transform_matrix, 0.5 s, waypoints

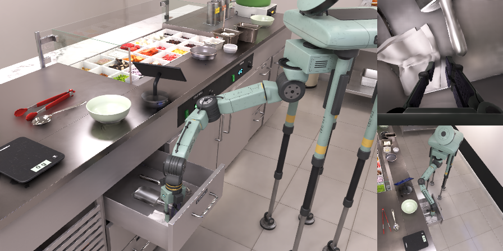R 791 225 564, 6 3 -100, -93 -36 -7, 25. Camera 1029 1302 1634, -23 -83 -50, -97 25 3
matrix: 0.358 -0.932 0.063 0.791 -0.934 -0.356 0.033 0.225 -0.008 -0.070 -0.998 0.564; gripper: 0.025

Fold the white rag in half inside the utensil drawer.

matrix: 0.358 -0.932 0.063 0.792 -0.934 -0.356 0.033 0.225 -0.008 -0.070 -0.998 0.561
